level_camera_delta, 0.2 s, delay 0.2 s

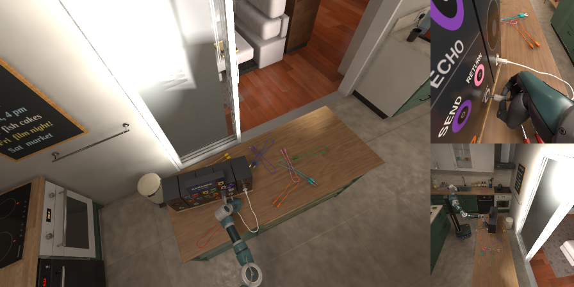R -74 1314 371, -27 83 49, 96 24 14, 1, tips 14 35 106, 19 57 108, 7 45 63, -10 43 56, -22 42 51. Base. Camera 2213, -12 84 53, 99 14 0

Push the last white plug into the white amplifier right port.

R497500502500500500499t504518490i504482488m500499500r500500500l500500500 B500500500
